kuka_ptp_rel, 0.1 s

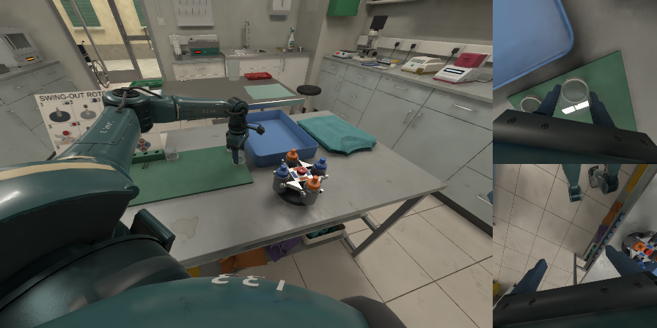R joints 137 46 -107 109 -54 97 -120, 370 -190 332, 0 0 -100, 0 100 0, 110. L joints 93 55 -106 78 -86 77 -55, 524 383 58, 1 0 -100, -97 -23 -1, 52. Torso joints 310. Base. Head 35 41. Camera 99 48 486, 62 43 -66, 57 -82 0

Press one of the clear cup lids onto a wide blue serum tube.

R: PTP_REL {A1 -0.03, A2 -0.01, A3 -0.01, A4 0.04, A5 -0.03, A6 -0.05, A7 0.03}
L: PTP_REL {A1 2.06, A2 -0.28, A3 0.55, A4 0.39, A5 0.66, A6 2.39, A7 0.58}
L: GRIP(42.0)
